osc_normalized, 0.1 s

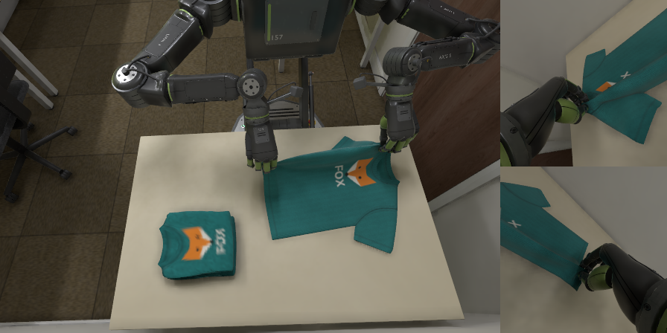R 443 -95 87, 4 1 -100, 99 12 4, 0, tips 17 47 121, 22 59 126, 5 55 124, -12 51 122, -28 53 110. L 407 228 86, 3 1 -100, -99 -12 -3, 0, tips 15 -49 121, 23 -58 125, 4 -56 125, -12 -51 122, -27 -54 109. Base. Camera 789 -129 780, -44 -2 -90, 4 100 -4

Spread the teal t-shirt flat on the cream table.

[-0.010, -0.001, 0.069, 0.001, -0.019, -0.012, 1.00, 0.000, 0.000, 0.000, 0.000, 0.000, 0.000, 0.000, 0.000, 0.000, 0.000, 0.000, 0.000, 0.000, 0.000, 0.000, 0.000, 0.005, 0.069, 0.000, -0.008, -0.014, 0.99, 0.000, 0.000, 0.000, 0.000, 0.000, 0.000, 0.000, 0.000, 0.000, 0.000, 0.000, 0.000, 0.000, 0.000, 0.000, 0.000, 0.000, 0.000]
